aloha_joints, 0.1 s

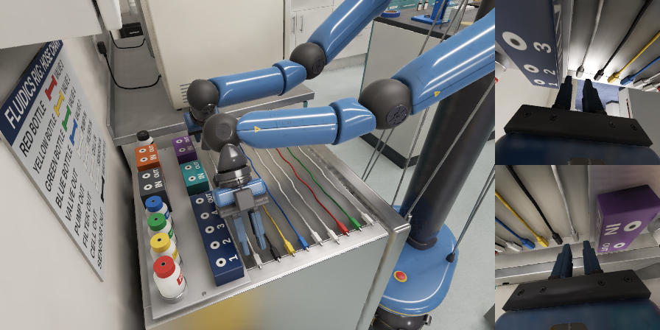R joints -12 52 43 -35 -101 96, 698 -217 45, 0 -57 -82, 100 1 0, 23. L joints -11 54 41 -35 -100 97, 702 220 45, 0 57 -82, -100 -1 0, 23. Torso joints 612. Base. Camera 803 557 517, -23 -75 -62, -94 35 -7
[-0.197, 0.937, 0.710, -0.607, -1.748, 1.694, 0.24, -0.202, 0.915, 0.754, -0.607, -1.766, 1.673, 0.25, 0.612, 0.000, 0.000, 0.000]

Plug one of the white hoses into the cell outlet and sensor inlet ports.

[-0.197, 0.932, 0.725, -0.609, -1.756, 1.690, 0.24, -0.202, 0.912, 0.760, -0.608, -1.767, 1.670, 0.25, 0.610, 0.000, 0.000, 0.000]
